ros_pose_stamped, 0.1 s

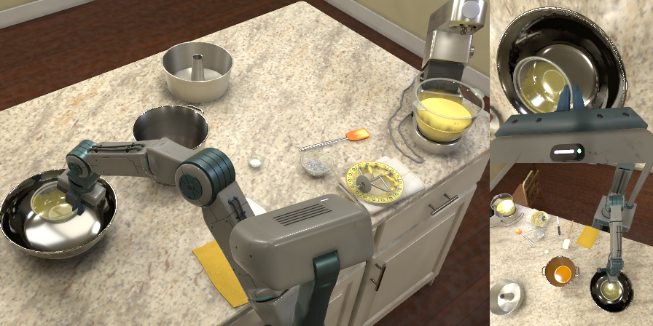R 706 161 116, 27 8 -96, -86 -44 -28, 5. Camera -370 550 1312, 55 -48 -68, -63 -78 5
pose: {position: {x: 0.7058, y: 0.1606, z: 0.1155}, orientation: {x: -0.842, y: 0.520, z: -0.096, w: 0.106}}
gripper: {position: 0.0046}

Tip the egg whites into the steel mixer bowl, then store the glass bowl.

pose: {position: {x: 0.7058, y: 0.1717, z: 0.0813}, orientation: {x: -0.844, y: 0.516, z: -0.096, w: 0.111}}
gripper: {position: 0.0000}
